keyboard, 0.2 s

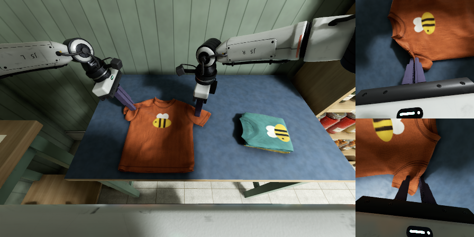R 90 467 377, 0 100 -1, 27 1 96, 30. L -193 447 383, 34 94 0, -1 1 -100, 3. Base. Head 0 54. Camera 481, 0 81 58, 100 0 0

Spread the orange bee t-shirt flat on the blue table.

R> x1 L> x3
